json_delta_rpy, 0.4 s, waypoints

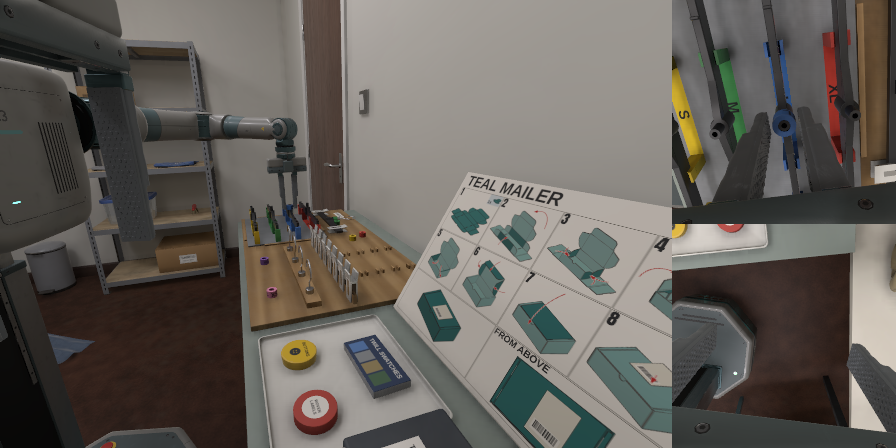R 456 -392 277, 0 0 -100, 0 -100 0, 128. L 504 519 94, 0 0 -100, 97 24 0, 28. Base. Camera 612 -589 352, 5 96 -29, 100 -6 -3

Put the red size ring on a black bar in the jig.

{"right": {"position": {"x": 0.2, "y": 0.1, "z": -0.1}}, "left": {"position": {"x": 1.1, "y": -0.8, "z": 8.6}, "rotation": {"roll": -0.1, "pitch": 0.0, "yaw": 0.0}, "grip": 0.27}, "base": {"forward": 0.0, "left": -0.1, "turn_left": 0.0}}
